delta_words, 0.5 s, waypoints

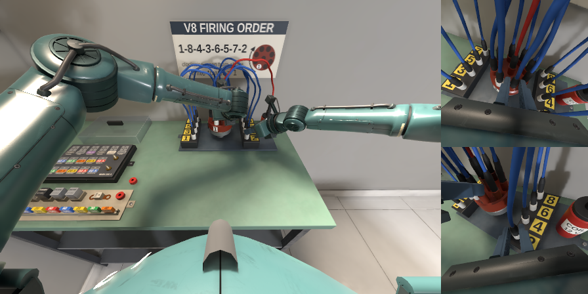R 120 367 495, -50 64 59, 77 0 64, 19. L 16 316 521, -12 63 76, 99 0 16, 19. Base. Head 0 43. Camera 460, 0 68 73, 100 0 0

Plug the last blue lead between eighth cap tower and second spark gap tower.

R right 9 up 8 near 11 tipaway 0 L right 2 up 13 near 21 B500500500
